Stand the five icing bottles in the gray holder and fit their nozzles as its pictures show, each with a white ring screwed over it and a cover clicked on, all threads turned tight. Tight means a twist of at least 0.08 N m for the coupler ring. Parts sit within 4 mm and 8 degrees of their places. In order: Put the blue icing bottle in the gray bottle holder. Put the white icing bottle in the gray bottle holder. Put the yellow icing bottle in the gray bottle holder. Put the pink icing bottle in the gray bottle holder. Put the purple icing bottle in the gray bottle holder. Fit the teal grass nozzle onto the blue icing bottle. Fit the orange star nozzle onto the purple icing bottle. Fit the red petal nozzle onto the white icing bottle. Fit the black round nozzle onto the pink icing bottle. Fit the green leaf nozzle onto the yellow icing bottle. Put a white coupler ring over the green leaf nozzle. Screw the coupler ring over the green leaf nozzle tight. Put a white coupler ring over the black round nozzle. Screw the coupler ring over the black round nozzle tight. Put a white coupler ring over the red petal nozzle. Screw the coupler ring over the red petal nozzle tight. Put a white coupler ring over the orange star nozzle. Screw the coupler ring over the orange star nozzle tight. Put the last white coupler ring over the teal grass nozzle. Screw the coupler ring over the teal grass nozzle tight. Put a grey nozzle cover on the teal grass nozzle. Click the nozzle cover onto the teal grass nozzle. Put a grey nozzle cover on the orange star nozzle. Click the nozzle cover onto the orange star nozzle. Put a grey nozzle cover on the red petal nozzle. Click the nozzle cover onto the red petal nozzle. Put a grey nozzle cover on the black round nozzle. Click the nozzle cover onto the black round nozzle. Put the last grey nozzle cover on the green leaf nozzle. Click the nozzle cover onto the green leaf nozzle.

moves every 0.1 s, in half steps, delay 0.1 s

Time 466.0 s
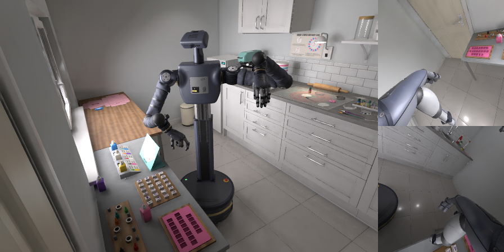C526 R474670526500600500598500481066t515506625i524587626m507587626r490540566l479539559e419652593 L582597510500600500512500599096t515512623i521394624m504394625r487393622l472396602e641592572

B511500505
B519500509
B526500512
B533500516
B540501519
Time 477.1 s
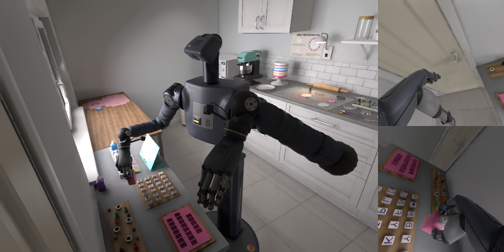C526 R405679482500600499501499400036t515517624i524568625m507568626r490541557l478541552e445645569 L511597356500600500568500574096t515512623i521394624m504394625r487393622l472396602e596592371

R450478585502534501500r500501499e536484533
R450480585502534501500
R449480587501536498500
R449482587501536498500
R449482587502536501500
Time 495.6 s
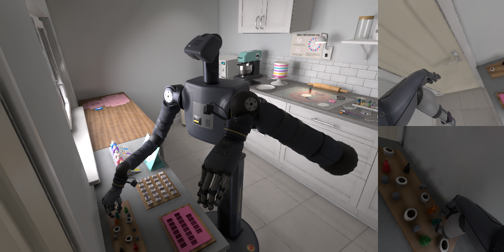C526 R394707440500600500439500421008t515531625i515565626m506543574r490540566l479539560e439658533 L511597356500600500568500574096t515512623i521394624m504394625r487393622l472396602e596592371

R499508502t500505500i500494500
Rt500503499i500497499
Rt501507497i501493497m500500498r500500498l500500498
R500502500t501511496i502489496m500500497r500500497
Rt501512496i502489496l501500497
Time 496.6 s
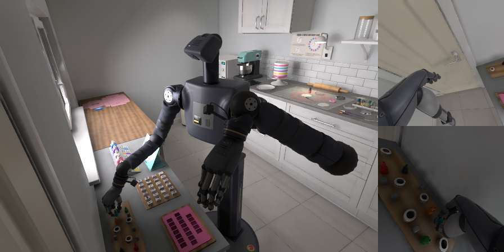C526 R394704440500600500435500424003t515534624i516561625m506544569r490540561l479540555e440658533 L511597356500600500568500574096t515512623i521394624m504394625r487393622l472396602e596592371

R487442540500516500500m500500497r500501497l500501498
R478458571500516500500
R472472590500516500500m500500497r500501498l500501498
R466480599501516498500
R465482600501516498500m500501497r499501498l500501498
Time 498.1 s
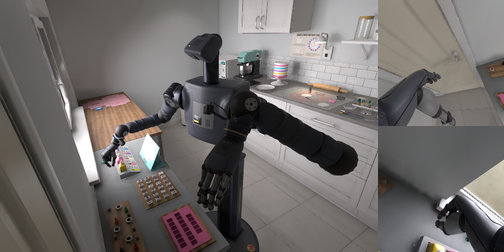C526 R371683510500600500409500459000t515540624i516557625m507543571r490540563l479539557e449639578 L511597356500600500568500574096t515512623i521394624m504394625r487393622l472396602e596592371

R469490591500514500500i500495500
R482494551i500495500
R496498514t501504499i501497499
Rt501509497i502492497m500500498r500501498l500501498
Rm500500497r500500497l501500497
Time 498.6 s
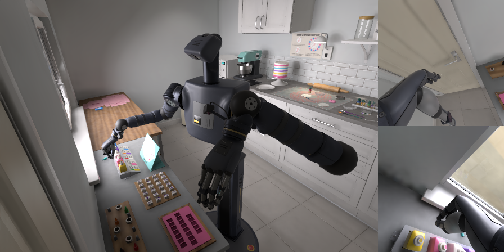C526 R365680528500600500405500468000t515541625i516554626m507544574r490540566l479539560e453635583 L511597356500600500568500574096t515512623i521394624m504394625r487393622l472396602e596592371

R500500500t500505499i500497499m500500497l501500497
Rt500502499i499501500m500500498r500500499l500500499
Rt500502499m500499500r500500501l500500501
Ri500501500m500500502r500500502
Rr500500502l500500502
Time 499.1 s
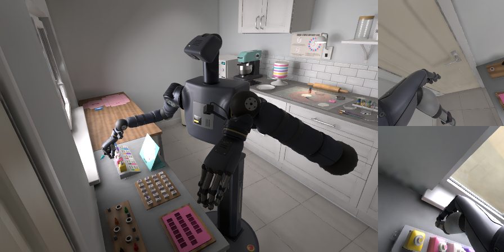C526 R365680528500600500405500468000t514539625i517551625m507543571r490540564l479539558e453635583 L511597356500600500568500574096t515512623i521394624m504394625r487393622l472396602e596592371

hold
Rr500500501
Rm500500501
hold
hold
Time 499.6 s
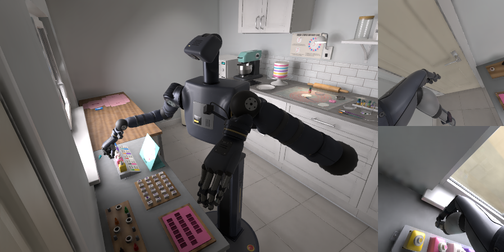C526 R365680528500600500405500468000t514539625i517551625m507544574r490540565l478539559e453635583 L511597356500600500568500574096t515512623i521394624m504394625r487393622l472396602e596592371

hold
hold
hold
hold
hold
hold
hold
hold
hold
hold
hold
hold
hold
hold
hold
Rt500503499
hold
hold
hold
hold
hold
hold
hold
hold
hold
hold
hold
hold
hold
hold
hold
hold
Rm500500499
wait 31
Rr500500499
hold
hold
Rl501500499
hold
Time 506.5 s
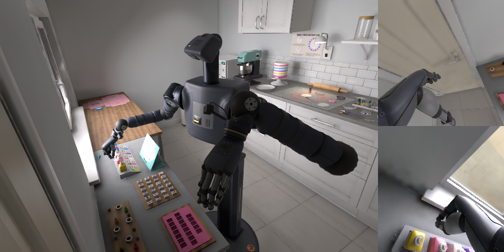C526 R365680528500600500405500468000t514539625i517551625m507544573r490540565l479539559e453635583 L511597356500600500568500574096t515512623i521394624m504394625r487393622l472396602e596592371

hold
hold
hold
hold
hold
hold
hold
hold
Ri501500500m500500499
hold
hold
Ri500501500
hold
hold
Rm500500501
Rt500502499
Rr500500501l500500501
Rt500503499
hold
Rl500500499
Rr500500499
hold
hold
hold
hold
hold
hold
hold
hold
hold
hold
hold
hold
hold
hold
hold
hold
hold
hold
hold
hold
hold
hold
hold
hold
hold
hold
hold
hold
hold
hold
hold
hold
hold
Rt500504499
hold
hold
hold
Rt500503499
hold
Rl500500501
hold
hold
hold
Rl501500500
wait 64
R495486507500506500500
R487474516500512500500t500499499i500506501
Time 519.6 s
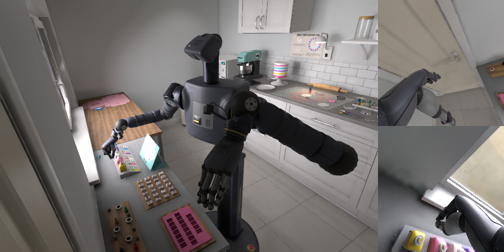C526 R365680528500600500405500468000t514539625i518550625m507544573r490540565l479539559e453635583 L511597356500600500568500574096t515512623i521394624m504394625r487393622l472396602e596592371

R470476535500516500500t500489500i498516502r500500501
R452484555500520500500t500482500i498518501m500500501l500500501
R441492570500522500500t500483500i497523501
R435500579500522500500i498516499r500500501
R433502580500522500500i499507498
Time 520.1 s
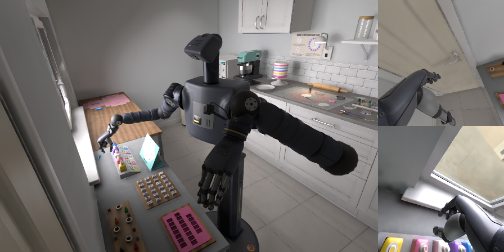C526 R353675542500600500401500486020t514522624i516570627m507544574r490540565l479539560e449633583 L511597356500600500568500574096t515512623i521394624m504394625r487393622l472396602e596592371

R433502580502522501500t501499500
R433502578502522501500e459480493
R433504578502522501500t500501500i500499500e454476491
R433504580502522501500t500501500
R433504578502522501500t500501500
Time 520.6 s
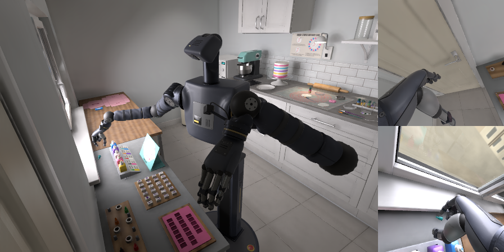C526 R334676564501600500400501507023t515520624i515573626m507544574r490540566l479539560e438629580 L511597356500600500568500574096t515512623i521394624m504394625r487393622l472396602e596592371

R438508571501522503500
R447512562501522503500t500501500i500499500
R464518543502518501500
R479520524502512501500
R492512509502506501500
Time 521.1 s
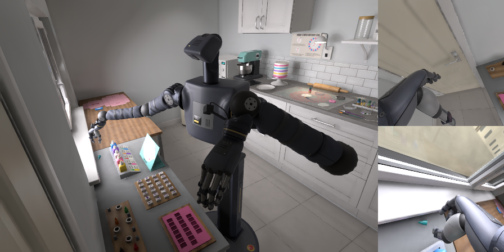C526 R320680580500600500403500526021t515521624i515572626m507544574r490540566l479539560e424623573 L511597356500600500568500574096t515512623i521394624m504394625r487393622l472396602e596592371

hold
R500500500
hold
R500502500
R500510500e501508503 L500510500e500508500
R500524500e501522503 L500524500e500524500
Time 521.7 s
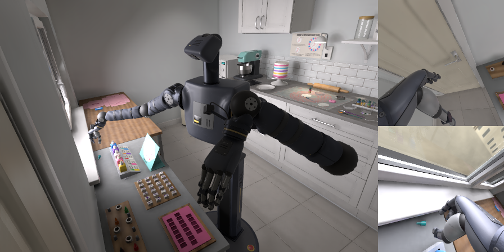C526 R320681581500600500404500527021t515522624i515572626m507544574r490540566l479539560e423623571 L511597356500600500568500574096t515512623i521394624m504394625r487393622l472396602e596592371

R500538500e500538500 L500538500e500538500
R500548500e499546497 L500548500e502546501
R501556498e500548496 L500556500e506546502
R501548498e499544497 L500548500e506542502
R500538500e500540500 L503538499e500540500
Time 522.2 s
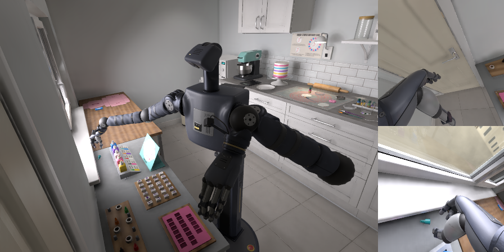C526 R320692581500600500404500527021t515522624i515572626m507544574r490540566l479539560e423633571 L511609356500600500568500574096t515512623i521394624m504394625r487393622l472396602e597602372

R499536502e500540500 L503536499e498540499
R500534500e501538503 L500536500e496540498
R500524500e502532505 L500524500e493534497
L500508500
hold
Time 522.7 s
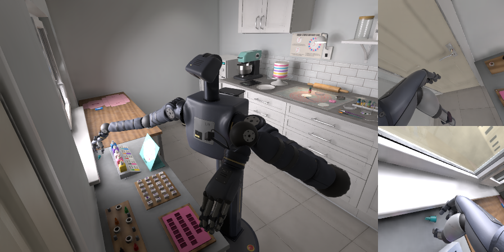C526 R320702581500600501404500527021t515522624i515572626m507544574r490540566l479539560e423644571 L511618356500600500568500574096t515512623i521394624m504394625r487393622l472396602e596612372

hold
hold
L500502500
R498504499498500504500t500504500i500495500
R496512498494496513500
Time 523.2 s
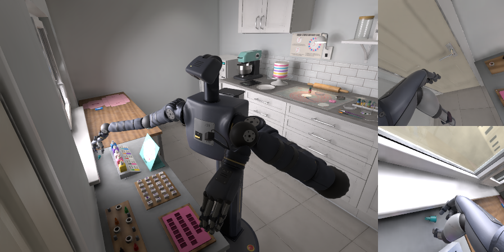C526 R320702581500600500404500527021t515522624i515572626m507544574r490540566l479539560e423644572 L511618356500600500568500574096t515512623i521394624m504394625r487393622l472396602e596613371

R494518499492492518500t500501500i500498500
R493522501492490523500t500504500i500495499m500500499r500500499l500500499
R493522501493490521500t500499500i500499500m499500500r500501500l500500499
R496518500t500504499i500495499
R497514501498500504500t500501500i500501500m500500501r500500501l500500501
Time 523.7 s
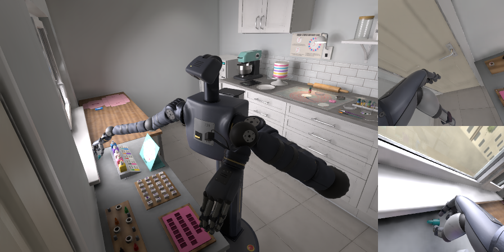C526 R317707581484599494403486521014t515526624i515566625m506544573r490540565l479539559e427650571 L511618356500600500568500574096t515512623i521394624m504394625r487393622l472396602e596613371

R500514500t500501500l500500501
R501516498
R500516500
R500514500
hold
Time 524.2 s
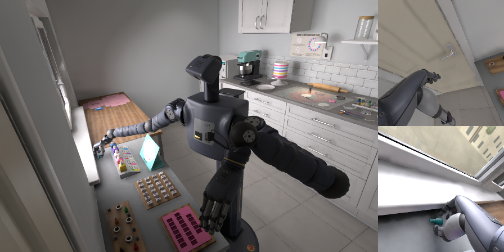C526 R317711581483598493403484521014t515527624i515567625m506544574r490540566l478539560e426651569 L511618356500600500568500574096t515512623i521394624m504394625r487393622l472396602e596613371

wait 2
Ri500499500
Rt500503500i500496500
hold
Ri500496500
Rt500503500i500495500
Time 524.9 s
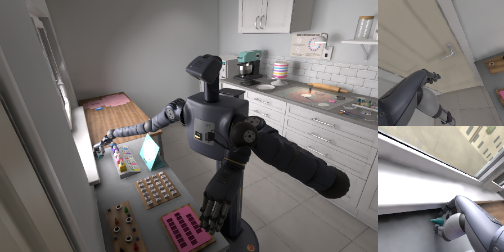C526 R317711581483598493403484521011t515528624i515565625m506544574r490540566l478539560e426651569 L511618356500600500568500574096t515512623i521394624m504394625r487393622l472396602e596613371

Rt500503500
Ri501495500
Rt500501500i500497499
Rt500505499i501493498m500500498r500500498l501500498
Rt501510497i502490496m500500497r500500497l501500497
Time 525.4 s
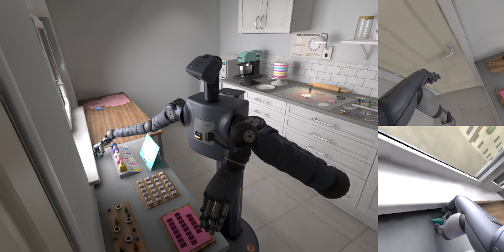C526 R317711581483598493403484521007t515530624i516561626m506544574r490540566l478539560e426651569 L511618356500600500568500574096t515512623i521394624m504394625r487393622l472396602e596613371

Rt501511497
Rt501512497i502490497m500500497r500500497l501500497
Ri501490497m500500497r500500497
Rm500500497l501500497
Rm500500497r500500497
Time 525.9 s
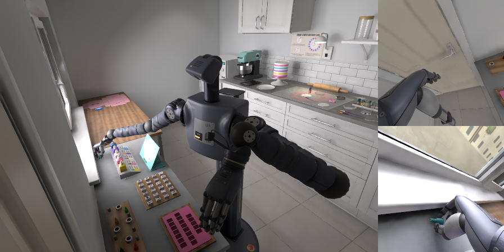C526 R317711581483598493403484521005t516532624i517559625m507544570r490540562l479539556e426651569 L511618356500600500568500574096t515512623i521394624m504394625r487393622l472396602e596613371

hold
Rm500500497r500501497l500500498
R500500500
R500496500m500500497r500501498l500501498
R501492503
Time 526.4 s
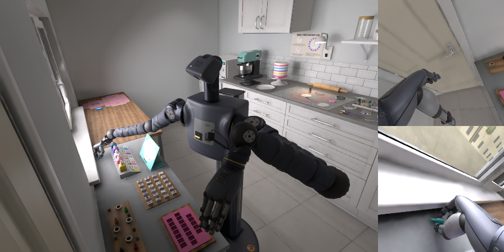C526 R317711581483598493403484521005t516532624i516559625m507544566r491540558l479539553e426651569 L511618356500600500568500574096t515512623i521394624m504394625r487393622l472396602e596613371

R505484504m500501497r499501498l500501499
R506476502
R506470502
R506468502r500502499l500501500
R506468502
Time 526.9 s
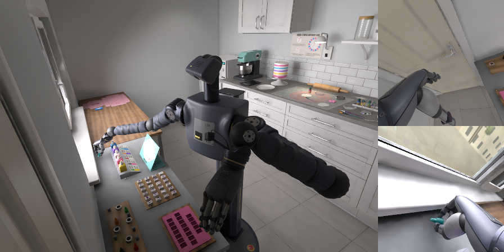C526 R318706581483598493403484521005t516532624i516559625m507545563r490541556l479540551e428650572 L511618356500600500568500574096t515512623i521394624m504394625r487393622l472396602e596613371

R504476502
hold
hold
hold
R500494500 L500494500
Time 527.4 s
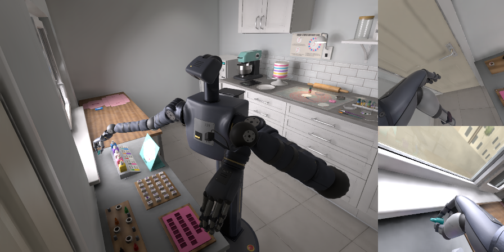C526 R319702582483598493403484521005t516532624i516559625m507545563r490543556l478541551e430649575 L511618356500600500568500574096t515512623i521394624m504394625r487393622l472396602e596613371

R500480500e499480502 L500480500e500482500
R500464500e499462502 L500466500e500464500
R500452500e501456503 L502454501e498458499
R500452500e501460503 L502452501e494460498
R500458500e500462500 L500458500e496462498
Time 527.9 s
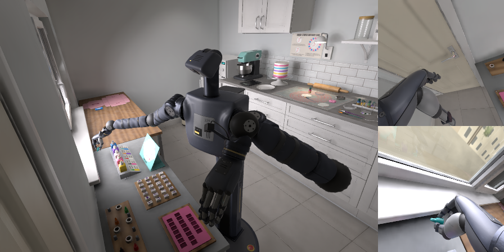C526 R319694582483598493403484521005t516532624i516559625m507545563r490543556l478541551e430643575 L511611356500600500568500574096t515512623i521394624m504394625r487393622l472396602e595606371

R500462500e500462500 L500462500e500462500
R500464500e500462500 L500464500e502462501
R500464500e500462500 L500466500e502462501
R500468500e501464498 L500468500e504464502
R500476500e500468496 L500476500e507466503
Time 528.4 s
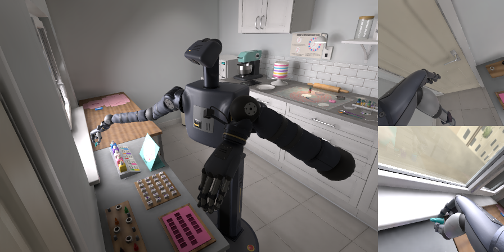C526 R319682582483598493403484521005t516532624i516559625m507545563r490543556l478541551e430632575 L511599356500600500568500574096t515512623i521394624m504394625r487393622l472396602e595596371

Re500484496
hold
hold
hold
hold
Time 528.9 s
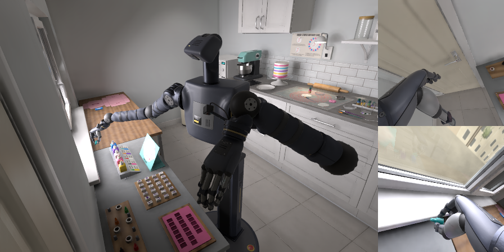C526 R319681582483598493403484521005t516532624i516559625m507545563r490543556l478541551e430628575 L511597356500600500568500574096t515512623i521394624m504394625r487393622l472396602e596591371

R506486492501496498500
R515476480502494496500
R530482456500494496500
R545498432500494496500
R555510419500494496500
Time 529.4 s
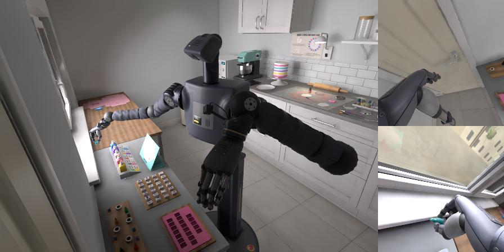C526 R324677574486599493402487517005t516532624i516559625m507545563r490543556l478541551e433628577 L511597356500600500568500574096t515512623i521394624m504394625r487393622l472396602e596591371

R559516414500494496500
R560520413500494496500
R558520412500494496500
R558520412500494496500
R559520410500492496500e528524490
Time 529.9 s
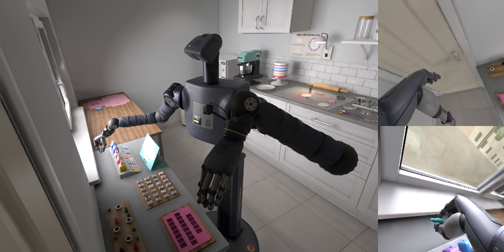C526 R340682551489599493401490511005t516532624i516559625m507545563r490543556l478541551e445638577 L511597356500600500568500574096t515512623i521394624m504394625r487393622l472396602e596591371

R559520410500492496500e525524487
R560522413500494496500e521526481
R560522413500494496500
R558520412500494496500
R558522412500494496500
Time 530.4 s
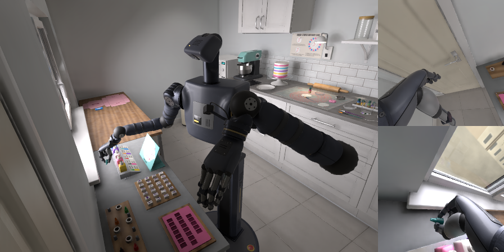C526 R357688526493600493400494505005t516532624i516559625m507545563r490543556l478541551e452645572 L511597356500600500568500574096t515512623i521394624m504394625r487393622l472396602e596591371

R557524414500494496500
R557526414500494496500
R557528414502494494500e509526465
R557532414501492494500
R556532416500492496500
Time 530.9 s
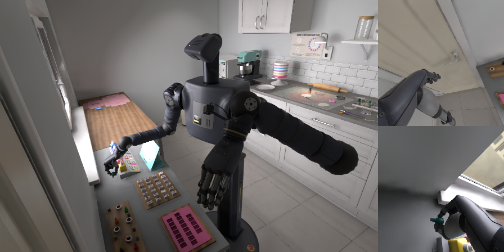C526 R373695502498600494400498500005t516532624i516559625m507545563r490543556l478541551e456654563 L511597356500600500568500574096t515512623i521394624m504394625r487393622l472396602e596591371

R553536423500494496500
R545536432500494496500
R531534454500494496500
R517532475500494496500
R507530490
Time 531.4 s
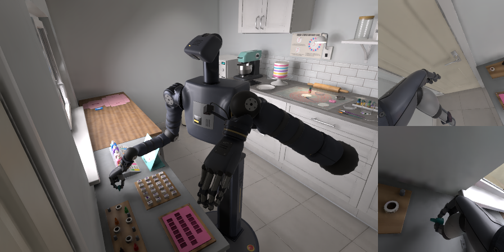C526 R385705484502600494400502494005t516532624i516559625m507545563r490543556l478541551e460660552 L511597355500600500568500574096t515512623i521394624m504394625r487393622l472396602e596591371

R501528498
R499522502
R499516502
R500510500
R502506501
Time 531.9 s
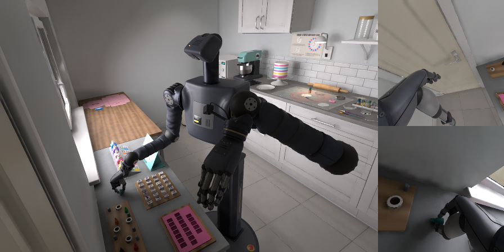C526 R385711483503600494400503493005t516532624i516559625m507545563r490543556l478541551e461661550 L511597356500600500568500574096t515512623i521394624m504394625r487393622l472396602e596591371

hold
hold
R500504500
hold
Rt501508498i501492498
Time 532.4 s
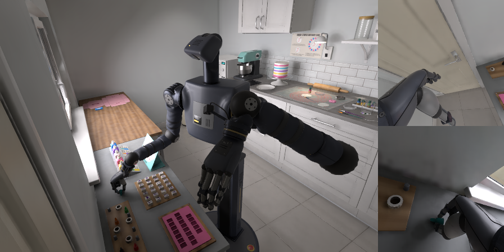C526 R386711483503600493400503493005t516532624i516560625m507545563r490543556l478541551e462661550 L511597356500600500568500574096t515512623i521394624m504394625r487393622l472396602e596591371

Rt500503499i500497499 L500500500
R500502500500502500500t500499500i500501500
Rt500498500i500502500
R499500502500500500500t500497500i500503500
R499494502500498500500t500496500i500504500
R500486500502498501500t500492500i500508500m500499505r500498504l500500503
